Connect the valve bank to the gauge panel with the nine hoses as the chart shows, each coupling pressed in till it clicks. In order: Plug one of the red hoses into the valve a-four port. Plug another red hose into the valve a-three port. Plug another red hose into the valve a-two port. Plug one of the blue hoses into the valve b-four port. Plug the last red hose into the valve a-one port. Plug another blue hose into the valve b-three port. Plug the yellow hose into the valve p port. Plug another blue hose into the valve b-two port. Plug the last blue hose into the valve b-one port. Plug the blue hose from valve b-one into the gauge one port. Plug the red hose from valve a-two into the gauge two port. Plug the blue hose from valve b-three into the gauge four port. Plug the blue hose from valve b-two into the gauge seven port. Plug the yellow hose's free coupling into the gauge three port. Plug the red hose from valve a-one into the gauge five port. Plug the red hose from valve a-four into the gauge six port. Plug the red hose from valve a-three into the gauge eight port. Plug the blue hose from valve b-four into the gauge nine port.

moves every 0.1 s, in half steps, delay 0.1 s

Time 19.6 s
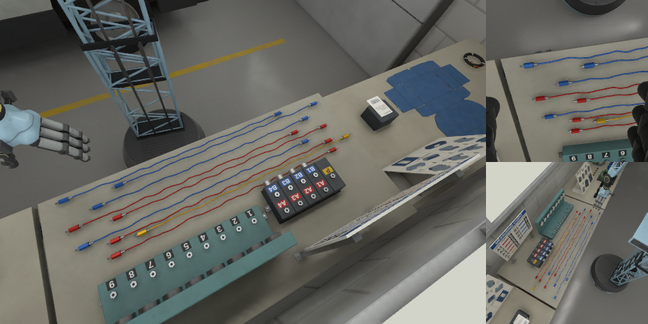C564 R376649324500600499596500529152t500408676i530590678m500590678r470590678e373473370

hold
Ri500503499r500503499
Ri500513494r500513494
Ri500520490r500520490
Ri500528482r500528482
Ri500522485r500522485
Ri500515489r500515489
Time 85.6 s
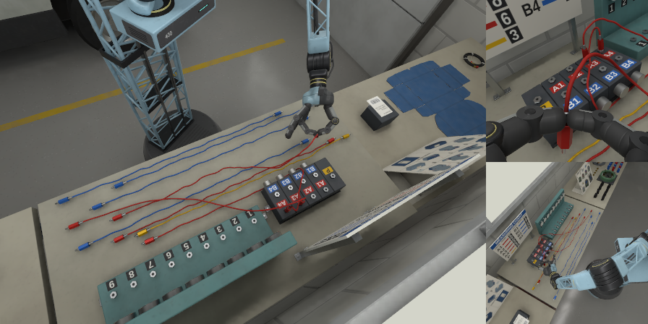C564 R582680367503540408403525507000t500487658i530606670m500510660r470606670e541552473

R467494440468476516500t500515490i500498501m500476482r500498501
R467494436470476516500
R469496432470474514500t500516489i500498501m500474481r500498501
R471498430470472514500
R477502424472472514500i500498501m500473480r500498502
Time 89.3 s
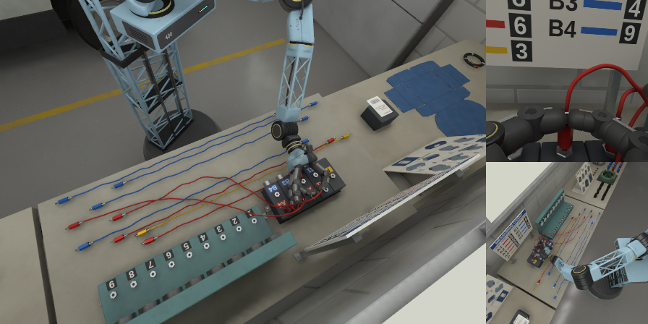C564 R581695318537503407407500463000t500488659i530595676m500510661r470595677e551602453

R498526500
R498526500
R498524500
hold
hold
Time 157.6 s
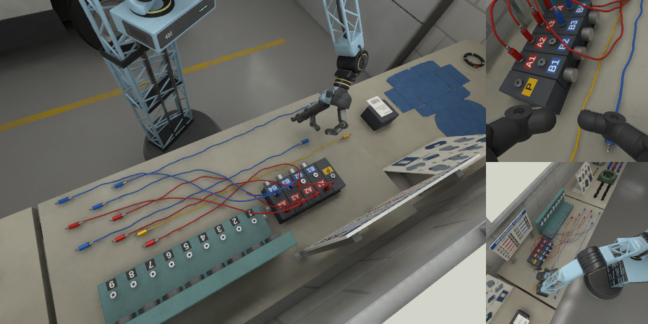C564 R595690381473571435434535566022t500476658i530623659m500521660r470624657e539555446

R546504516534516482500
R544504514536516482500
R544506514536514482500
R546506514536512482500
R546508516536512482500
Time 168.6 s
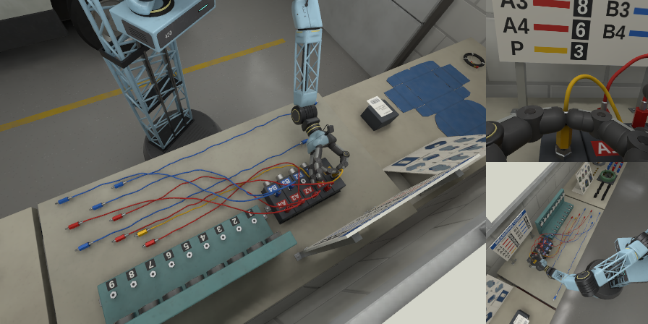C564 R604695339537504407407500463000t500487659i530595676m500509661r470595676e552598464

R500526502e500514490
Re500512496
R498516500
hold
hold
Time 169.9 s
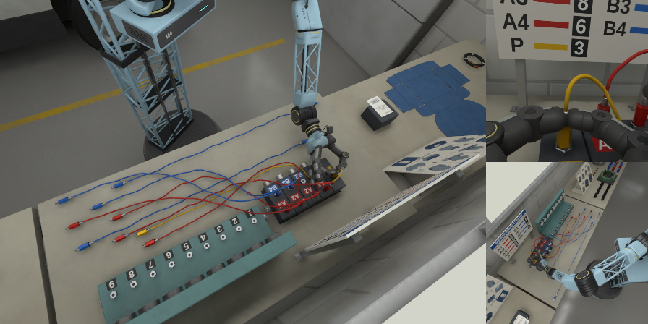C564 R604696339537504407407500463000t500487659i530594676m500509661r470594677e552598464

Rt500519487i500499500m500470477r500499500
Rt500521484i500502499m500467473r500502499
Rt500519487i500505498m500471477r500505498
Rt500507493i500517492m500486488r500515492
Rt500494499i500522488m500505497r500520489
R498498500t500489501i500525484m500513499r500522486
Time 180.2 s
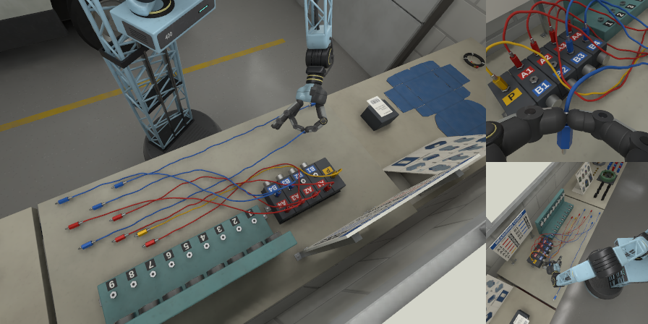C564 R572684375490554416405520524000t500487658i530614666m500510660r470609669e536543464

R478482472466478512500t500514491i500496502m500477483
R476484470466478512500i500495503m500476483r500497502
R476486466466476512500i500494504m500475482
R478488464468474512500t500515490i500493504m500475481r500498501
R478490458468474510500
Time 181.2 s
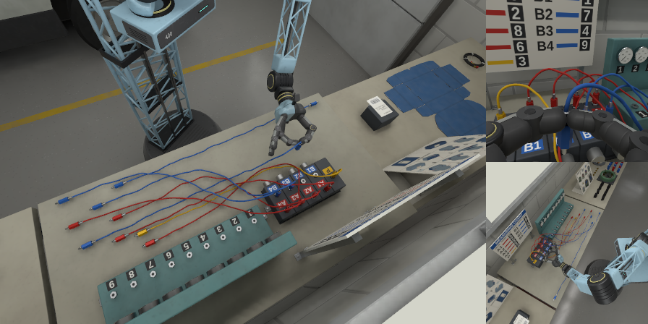C564 R564678355527507404404502473000t500487658i530602673m500510660r470602673e548573479

R519516428486478500500t500519487i500498501m500471478r500498501
R527522416490488498500i500499501m500470477r500498501
R533528416494494498500
R531532432t500520486i500498501m500468476r500498501
R522532456
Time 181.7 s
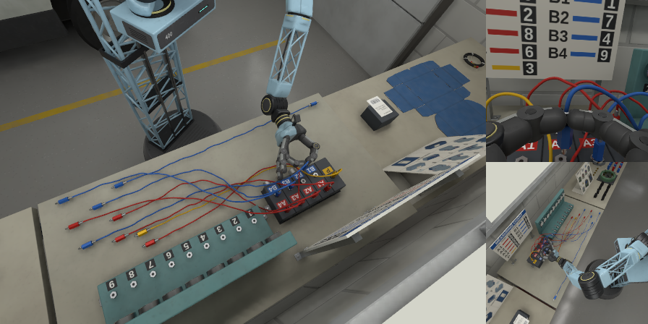C564 R571684336537500407407500463000t500487658i530600674m500510661r470600674e551589467

R510528478t500521485i500498501m500467474r500497501
R504522490
R502514496t500523484i500498501m500466472r500497501
hold
Rt500523483i500497501m500465471r500498501
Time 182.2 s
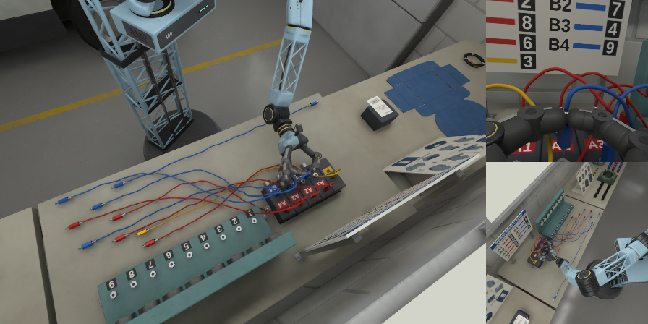C564 R573688333537500407407499463000t500488659i530597675m500510661r470597675e551594464

hold
hold
R500508498502500498500
R502514498
R502518498504500498500
R502520500
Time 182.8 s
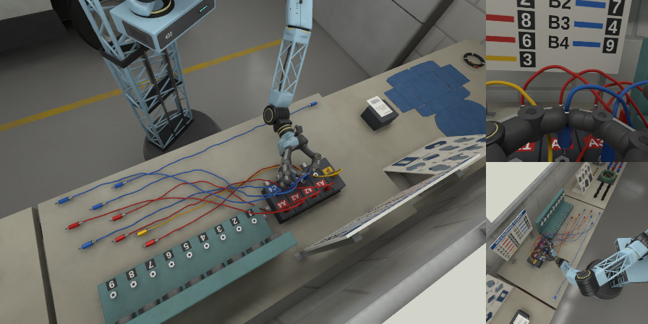C564 R573690333536501407407500464000t500488659i530595676m500510661r470596675e551595464

R500520498502498498500t500522483i500499501m500466472r500498501
R500518500t500519486i500496502m500470477r500494502
R500516500t500516489m500474482r500495502
R500514500t500518487i500498501m500471478r500498501
Rt500520485i500501500m500468475r500501500
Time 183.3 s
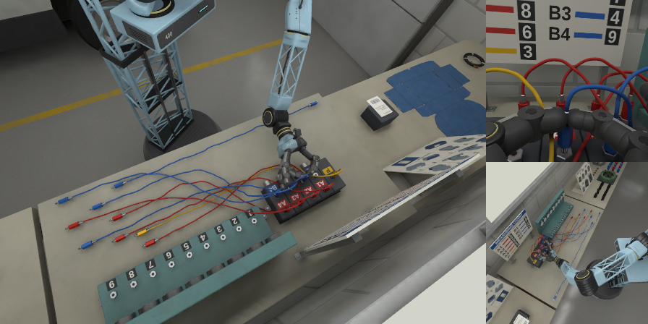C564 R573694333537501407407501463000t500488659i530591678m500510661r470592677e552598463

R500508500t500522483i500502499m500466472
Rt500523482i500502499m500464470r500502499
hold
hold
hold
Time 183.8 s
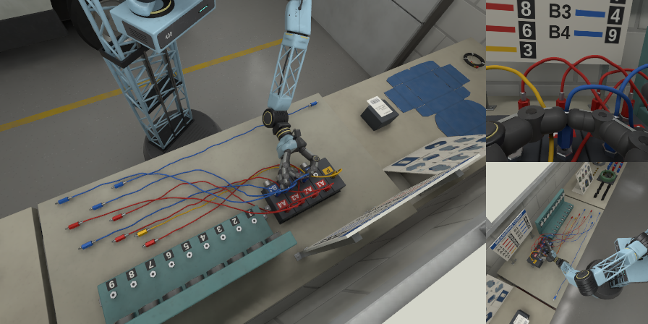C564 R573695333537501407407501463000t500488659i530594677m500510661r470593676e552599463

R500510500
R500518500
R500524500
R500526500
R500526500e502510488
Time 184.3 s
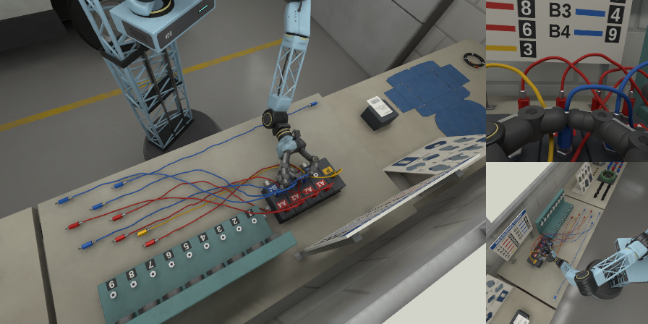C564 R573697333537501407407501463000t500488659i530594677m500510661r470593676e552601463

Re502508492
hold
hold
R500508500
R500502500
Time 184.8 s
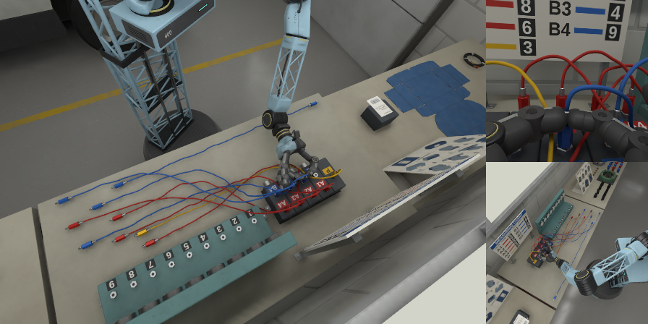C564 R573697333537501407407501463000t500488659i530594677m500510661r470594676e552600462

R500498500
R500496500
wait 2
Rt500520485i500504498m500468474r500504499
Rt500508493i500515492m500484487r500515492
Rt500494498i500521488m500504496r500519490
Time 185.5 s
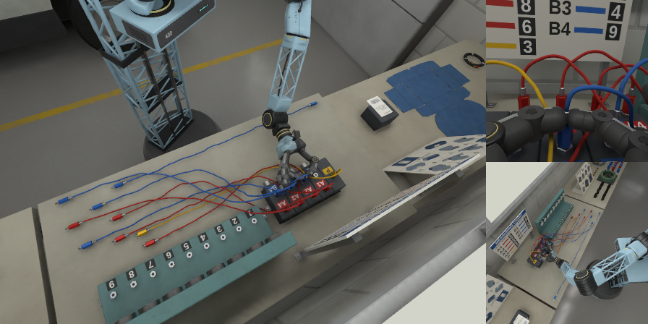C564 R573697333537501407407501463000t500488659i530596676m500510661r470595676e552600462

Rt500488500i500523486m500512499r500522487
Rt500487501i500518487m500513499
Rt500491501i500511491m500512501r500520485
Rt500496500m500504501r500519484
Rt500499500i500505496m500500501r500515486
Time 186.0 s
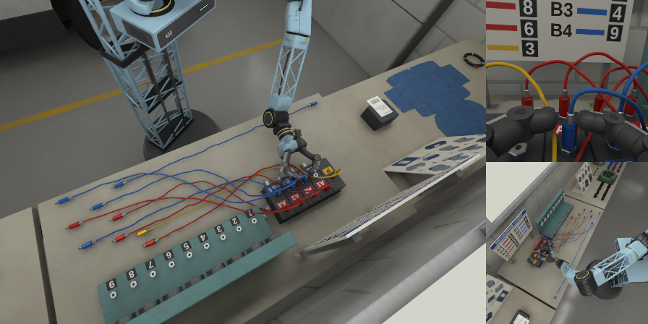C564 R573696333537501407407501463024t500476658i530621660m500523660r470617664e552599462

R496502510i500503497r500515486
R488500528i500504496r500515485
R478498554i500501499r500512487
R469494576i500501499r500504496
R465490592502504500500r500494506e499466560
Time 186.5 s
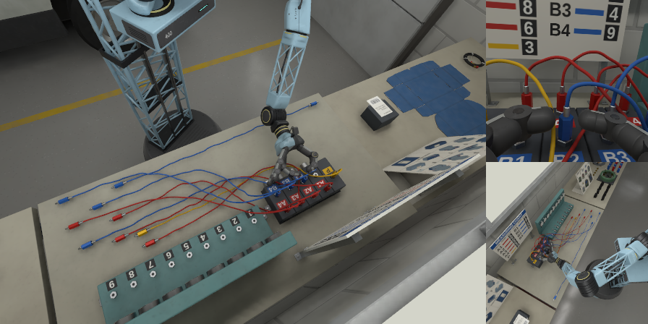C564 R570696340537502407407501463023t500476658i530625657m500522660r470634648e552597469

R463484598504510502500r500492508e495450560
R469478592508518498500r500493507
R479478580514526492500r500496504
R493480570518530486500
R505484564522532484500
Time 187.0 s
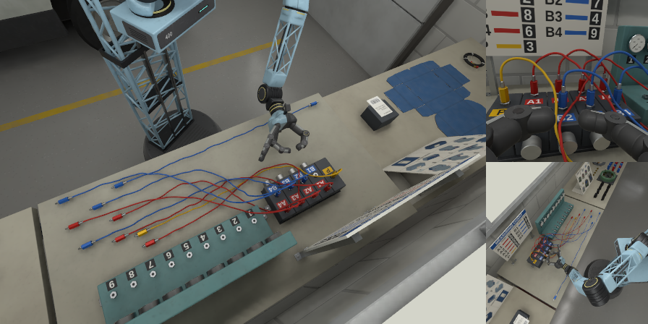C564 R563691362525508404403506475023t500476658i530625657m500522660r470625656e549581481

R515488562524532484500
R523490560526530482500
R526494556526528482500e480424480
R528496554528526482500e480428472
R528496552528526482500e478430468
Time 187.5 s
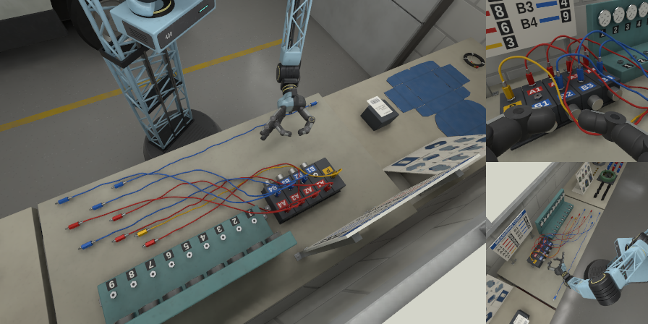C564 R566689378504526403403522502023t500476658i530625657m500522660r470625657e544561480

R528496552530524484500
R528496548532524484500
R528496548532524484500
R526498546532522484500
R528498548534522484500
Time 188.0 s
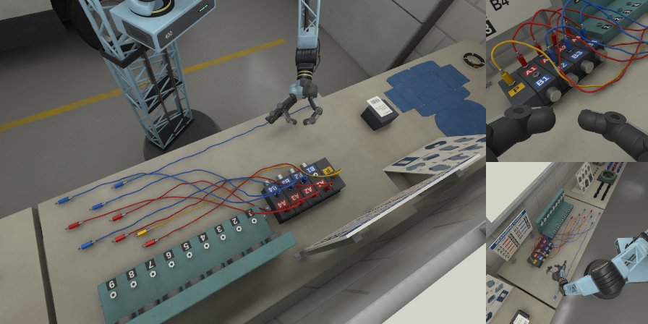C564 R573689391491549413410532528023t500476658i530625657m500522660r470625657e539547471

R528498546534520484500
R528498544534520484500
R528502546534520486500
R530500546536520484500
R528502546536520484500
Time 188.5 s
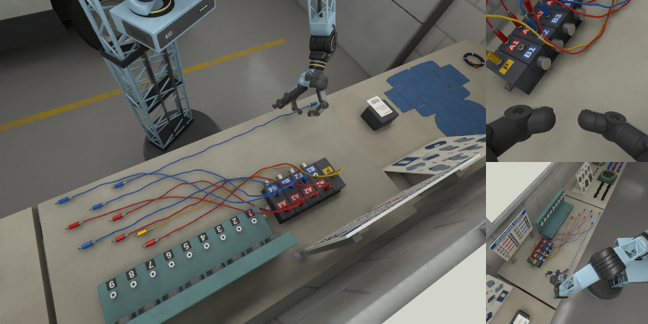C564 R579690403485572432421532552023t500476658i530625657m500522660r470625657e533538459

R528500544536518484500
R528504548536518486500
R528504546536518486500
R528504546536518486500
R528504546538518484500
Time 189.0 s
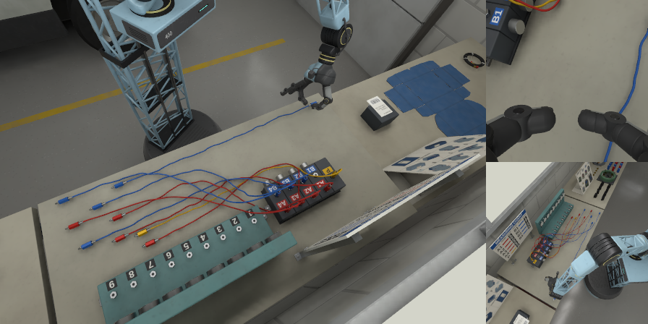C564 R586691415487590458435524572023t500476658i530625657m500522660r470625657e528534446

R528506548538518484500
R528508548536518484500
R528510548536518486500
R528514548536518486500
R530518550536518486500
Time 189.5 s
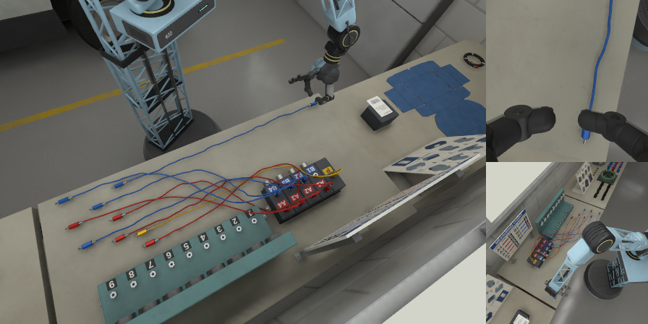C564 R593693429495599488449508586023t500476658i530625657m500522660r470625657e523535430

R532526556534516488500
R530534554526510490500
R526542542516504494500
R516540526
R508530512
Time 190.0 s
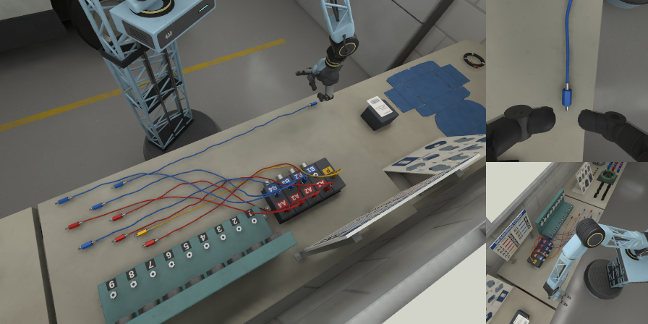C564 R600700441502600508457493590023t500476658i530625657m500522660r470625657e525544422

R502518502
hold
R500502500
hold
hold
R496514498500498500500
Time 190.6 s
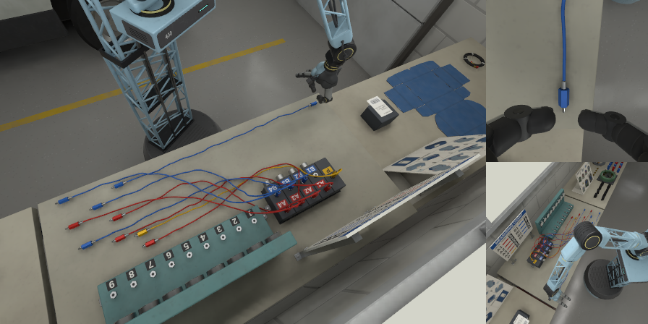C564 R601704442502600509457493590023t500476658i530625657m500522660r470625657e526546422

R492532496
R490554496500496500500
R494564498500496500500
R494562498500496500500
R496554500
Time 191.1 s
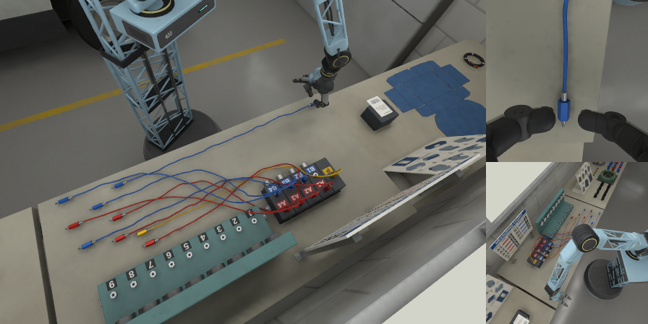C564 R599714441501600509455493589023t500476658i530625657m500522660r470625657e530555421

R498538500
R500526500
R500512500
hold
hold
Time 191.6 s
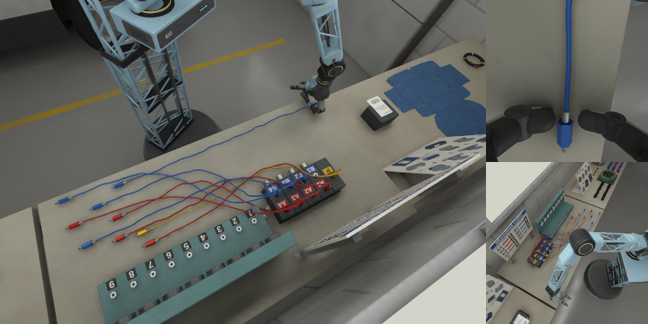C564 R599722441501600509454493589023t500476658i530625657m500522660r470625657e532559421

hold
R500500500
Rt500504500m500496500
Rt500505500m500495500
Rm500495500
Rt500504500m500495500
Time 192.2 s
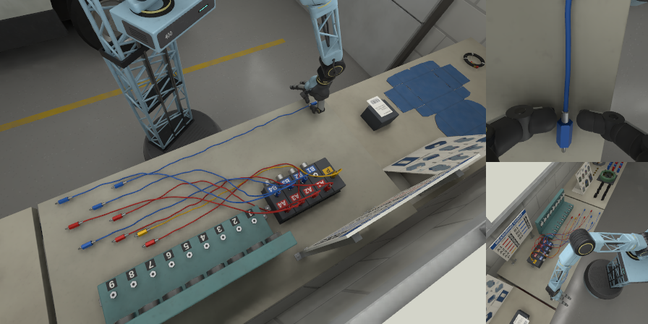C564 R599722441502600509454493589016t500479658i530625657m500518660r470625657e532559421

Rt500503500m500495500
Rt500503500m500495500
Rt500504500m500495500
Rt500504500m500495500
Rt500505500m500495500
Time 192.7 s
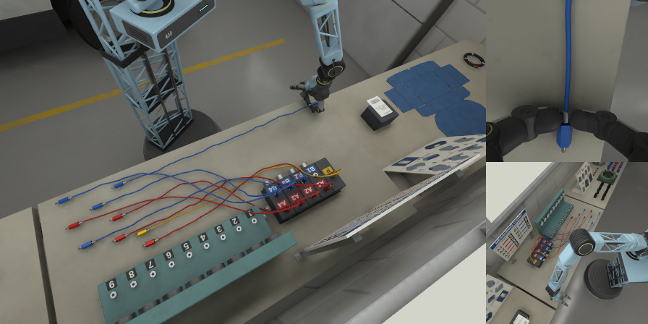C564 R599722441502600509454493589005t500483659i530625657m500512660r470625657e532559421

Rt500503497i500499501m500493496r500499501
Rt500506495i500494505m500489492r500494505
Rt500503497i500493506m500493495r500493506
R500490498t500504498i500493506m500493497
R498472498t500505498i500495504r500495504
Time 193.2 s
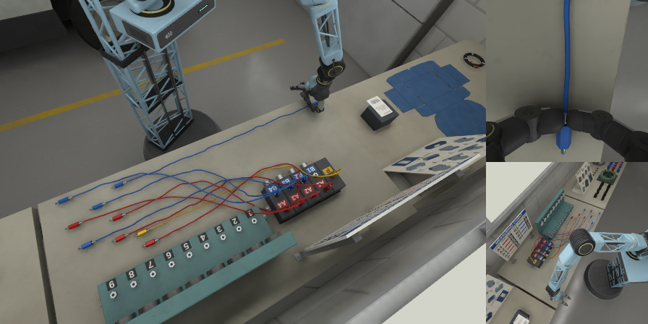C564 R599722441502600509454493589000t500485657i530619661m500509659r470619661e532558421

R498448494496496500500i500494504m500492496r500495504
R494430488488490500500t500506497i500495504m500491495r500495504
R494426484480482502500i500494504m500490494r500495504
R492434482474478504500t500507497i500495503m500489494r500497502
R492444478470474506500t500507496i500497502m500488493r500499500
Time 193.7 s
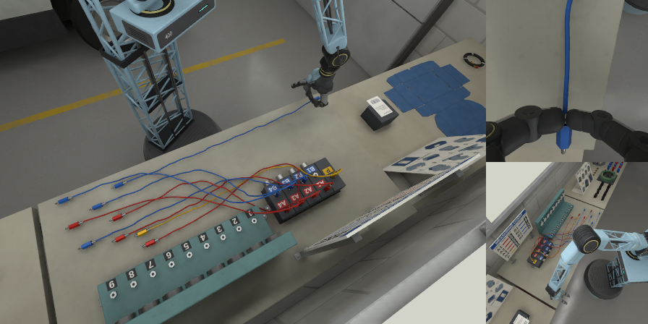C564 R598708439501600500447501585000t500486658i530611668m500509660r470613667e529545428

R492450474468474506500t500508496r500501499
R490452472466476508500m500486492r500499500
R488456468466476508500t500509495m500486491r500498501
R488458464464476508500i500500499m500485491
R484460460464478508500m500484490
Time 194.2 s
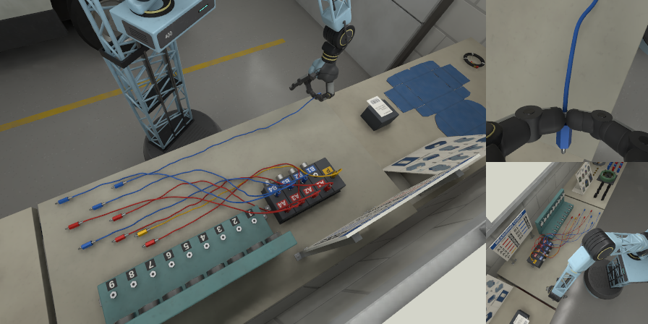C564 R595696431499596474430518569000t500486658i530610669m500509660r470610668e528535446

R484462458464480510500t500510494
R482466454464480510500i500501500m500483489
R482472452462480510500
R482474450462480512500t500511494i500499501m500482488r500499501
R482476448462480512500
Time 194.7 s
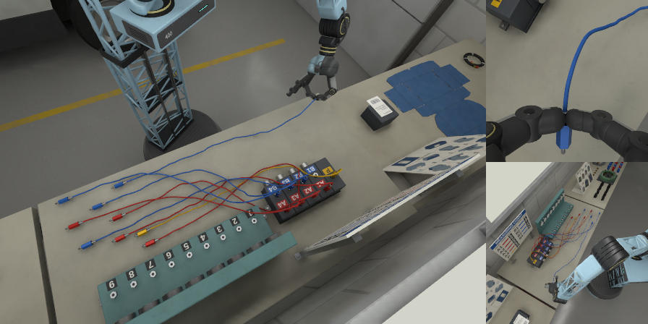C564 R591687420499584446417529548000t500486658i530610668m500509660r470610668e529532462

R480480444462482512500t500512493i500498501m500480487r500498501
R478482444462482512500
R480484444462480512500t500513492i500498501m500479485r500498501
R479486442464480512500
R479488440464482512500i500498501m500478484r500498501
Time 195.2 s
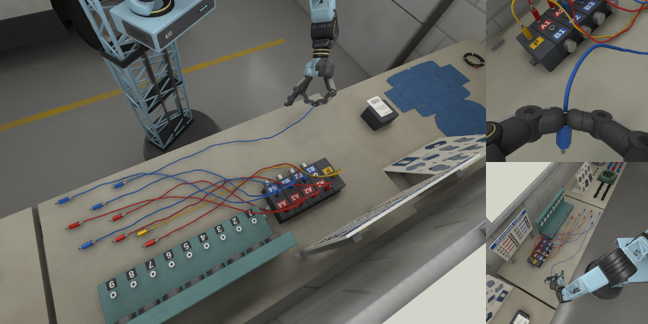C564 R586682406502565424408531523000t500486658i530607670m500509661r470607669e532536474

R479490440464482512500t500514491i500498501m500477483r500498501
R479492440464480514500
R479492438464480514500t500515490i500498501m500476482r500498501
R477494434464480514500
R479496432464478512500i500498502m500475481r500498502
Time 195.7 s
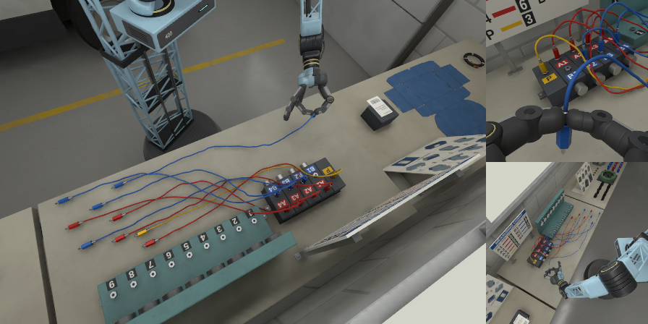C564 R582679390510541409403523500000t500486658i530605671m500509661r470605671e538547482

R481496430464478512500t500516489m500474480r500498502
R483496428466478512500
R485498424466476514500t500517489i500497501m500473479r500497501
R487502420468476512500
R493506418468474512500t500518488m500472477r500498501
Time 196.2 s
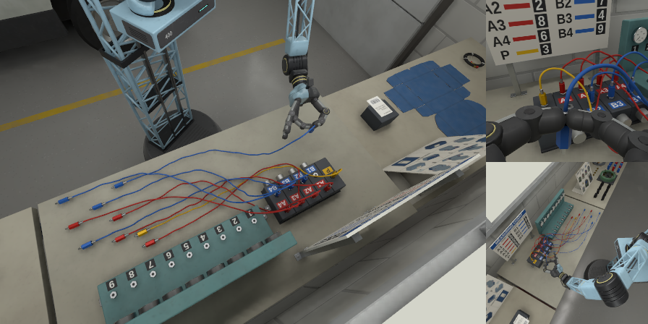C564 R578678372525516405403509476000t500486658i530602673m500509661r470602673e545564485

R503510410472478508500i500499501m500471477
R517516398478486502500
R527524396488492498500t500519487i500498501m500470475r500498501
R535530406494496498500
R529532428t500521486i500498501m500468475r500498501e507546442
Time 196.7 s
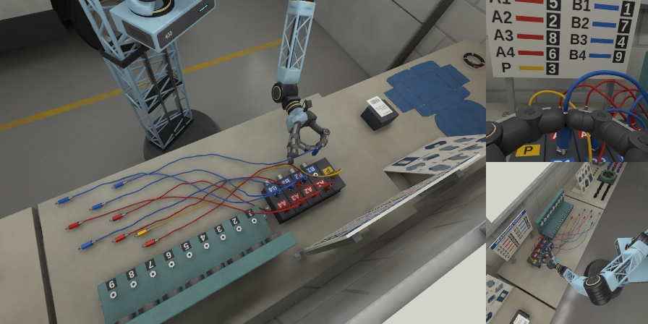C564 R582681349536501407407500464000t500486658i530600674m500509661r470600674e550585474

R522532454
R510528474t500521485i500498501m500467473r500498501
R504522490t500522484i500497501m500466472r500498501
R502514498t500520486i500496502m500469476r500496502
Rt500517489i500493503m500473481r500493503
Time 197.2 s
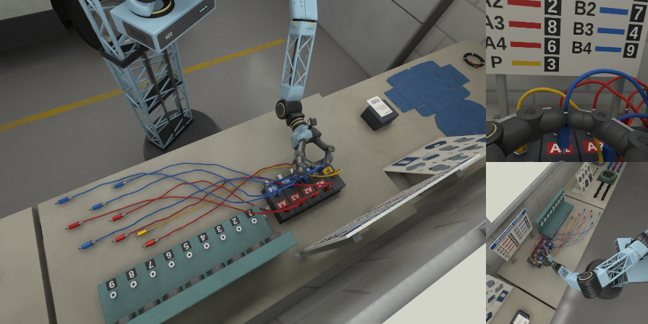C564 R586688340537500407407500463000t500487659i530597675m500509661r470598675e551592468

Rt500514491i500492503m500478485r500493503
Rt500512493i500495502m500481488
Ri500499500r500499500
Ri500503499r500502499
hold
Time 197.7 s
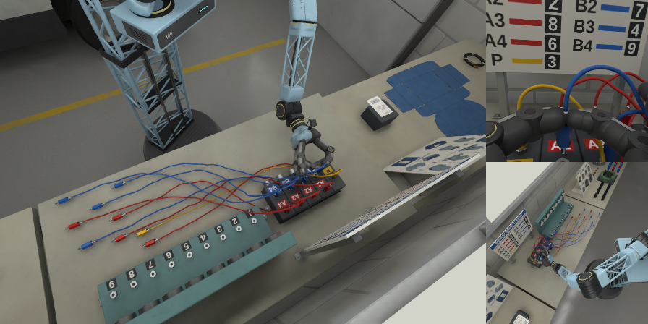C564 R586688340537500407407500463000t500487659i530591677m500509661r470591678e551592467

hold
hold
R500506498
R500514498502500500500
R498518498t500512492i500501499r500502499
R498516500
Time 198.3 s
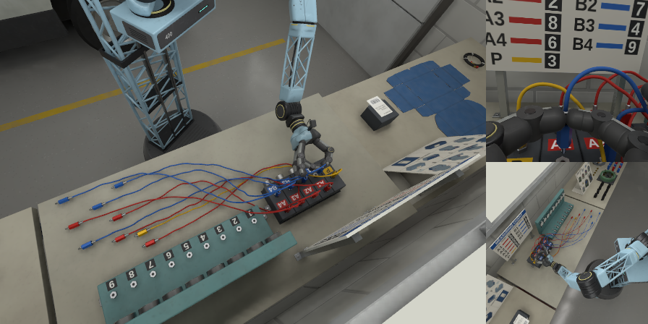C564 R586690340537501407407500463000t500487659i530593677m500509661r470593677e551593467

R498516500
R500516500
R500516498
R500514500
R500510500t500514490m500477484
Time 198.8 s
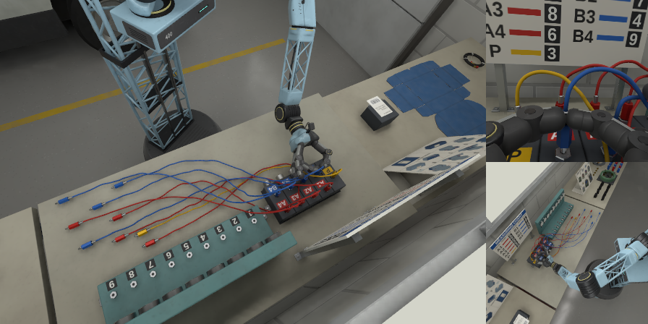C564 R586694340537501407407500463000t500487659i530595676m500509661r470594676e552596466

Rt500516489m500474481
Rt500518487m500471478
Rt500520485m500468475
Rt500522484m500466472
R500510500t500523483m500465470
R500518500
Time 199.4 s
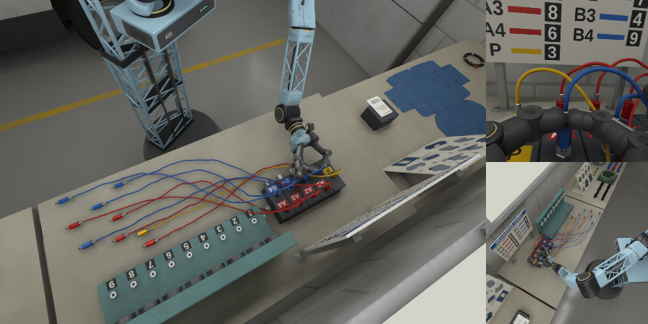C564 R586694340537501407407500463000t500487659i530595676m500509661r470594676e552597466

R500522500
R498524500502500500500
R498526500
hold
hold
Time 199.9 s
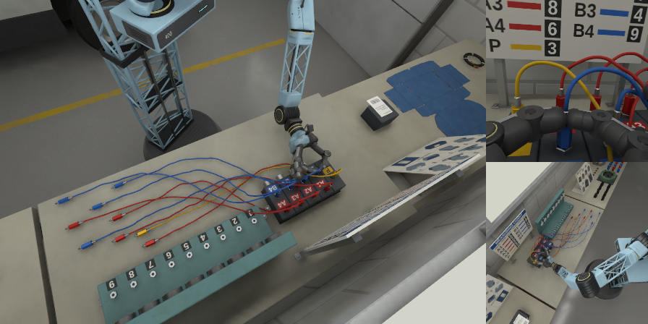C564 R586697340537500407407500463000t500487659i530595676m500509661r470594676e552599466

hold
R500508500
R500502500
R500498500
R500496500
